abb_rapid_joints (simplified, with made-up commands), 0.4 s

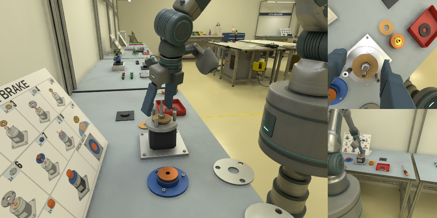R joints -29 36 101 -23 47 -95, 545 207 136, 11 -26 -96, -65 -75 13, 73. Torso joints 244. Base. Camera 437 813 376, 18 -91 -38, -98 -19 0
MoveAbsJ [-29.2,36.2,101.1,-22.8,46.8,-94.5], v10, fine, tool0;
g_MoveTo 73.4;
Set_torso [244.4];
Set_base [0.0,0.0,0.0];

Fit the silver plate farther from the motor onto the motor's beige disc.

MoveAbsJ [-36.1,33.2,103.1,-26.9,52.6,-97.1], v150, fine, tool0;
